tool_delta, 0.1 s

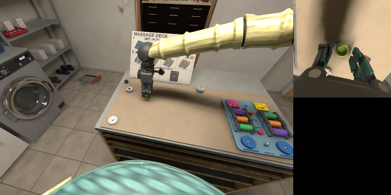R 4 480 506, 0 100 1, -18 1 -98, 56. Camera 541, 0 73 69, 100 0 0

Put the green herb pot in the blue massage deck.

R501501512
